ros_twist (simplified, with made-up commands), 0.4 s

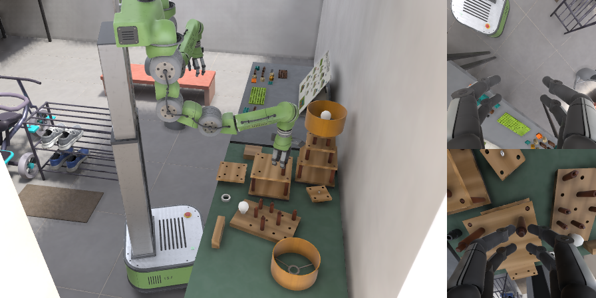R 536 -263 186, 0 0 -100, -58 -81 0, 19, tips 18 -17 147, 18 18 147, -18 15 146, -18 -17 146. L 266 541 265, 0 0 -100, -37 93 0, 69, tips 18 43 147, 18 -43 147, -18 -43 146, -18 43 147. Base. Camera 48 -1525 1228, 15 79 -59, 98 -18 1

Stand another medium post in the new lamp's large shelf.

right_twist: {linear: {x: 0.000, y: 0.000, z: 0.000}, angular: {x: 0.00, y: 0.00, z: 0.00}}
right_gripper: {position: 0.028}
right_thumb: {thumb_x: 0.000, thumb_y: -0.012, thumb_z: 0.000}
right_index: {index_x: 0.000, index_y: 0.008, index_z: 0.000}
right_middle: {middle_x: 0.000, middle_y: 0.012, middle_z: 0.000}
right_ring: {ring_x: 0.000, ring_y: -0.010, ring_z: 0.000}
left_twist: {linear: {x: 0.000, y: 0.000, z: 0.000}, angular: {x: 0.00, y: 0.00, z: 0.00}}
left_gripper: {position: 0.070}
left_thumb: {thumb_x: 0.000, thumb_y: 0.000, thumb_z: 0.000}
left_index: {index_x: 0.000, index_y: 0.000, index_z: 0.000}
left_middle: {middle_x: 0.000, middle_y: 0.000, middle_z: 0.000}
left_ring: {ring_x: 0.000, ring_y: 0.000, ring_z: 0.000}
cmd_vel: {linear: {x: 0.000, y: 0.000}, angular: {z: 0.000}}
